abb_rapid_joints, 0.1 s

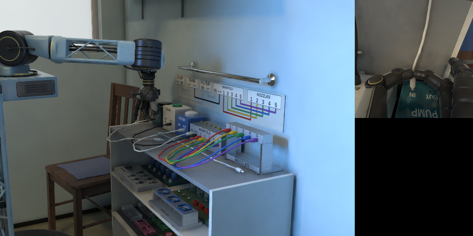R joints 39 92 80 105 85 -81 155, 695 123 42, 0 0 -100, -3 100 0, 0, tips 0 -12 160, 30 95 177, 0 7 162, -30 94 176. Torso joints 540. Camera -270 -1702 491, 52 83 -21, 85 -53 0
MoveAbsJ [38.6,91.8,79.9,105.0,85.5,-80.7,155.4], vmax, fine, tool0;
g_MoveTo 0.0;
Set_thumb [0.0,-12.3,159.6];
Set_index [30.3,94.6,176.6];
Set_middle [0.0,7.5,161.5];
Set_ring [-30.3,94.3,176.0];
Set_torso [539.6];

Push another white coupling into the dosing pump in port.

MoveAbsJ [38.5,91.8,79.8,104.6,85.3,-80.6,155.2], vmax, fine, tool0;
Set_thumb [0.0,8.7,144.6];
Set_index [30.3,93.7,176.7];
Set_middle [0.0,-23.5,136.5];
Set_ring [-30.3,94.4,175.9];
